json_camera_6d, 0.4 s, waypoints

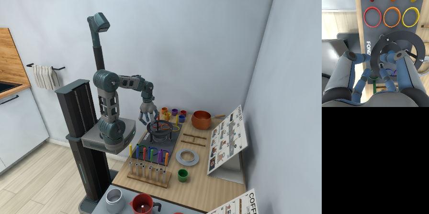R -77 102 1198, 6 87 48, 45 41 -79, 43, tips 0 -31 158, 31 0 157, 0 31 157, -31 0 157. Base. Camera 1671, 0 -87 -49
{"arm": {"position": [-0.077, 0.102, 1.198], "rotation": [0.894, -0.259, 0.366, 0.445, 0.412, -0.795], "gripper": 0.043, "thumb": [0.000, -0.031, 0.158], "index": [0.031, 0.000, 0.157], "middle": [0.000, 0.031, 0.157], "ring": [-0.031, 0.000, 0.157]}, "base": [0.000, 0.000, 0.000]}

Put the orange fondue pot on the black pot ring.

{"arm": {"position": [-0.047, 0.079, 1.197], "rotation": [0.894, -0.249, 0.373, 0.447, 0.412, -0.794], "gripper": 0.129, "thumb": [0.000, -0.079, 0.158], "index": [0.078, 0.000, 0.157], "middle": [0.000, 0.079, 0.157], "ring": [-0.079, 0.000, 0.158]}, "base": [0.000, 0.000, 0.000]}
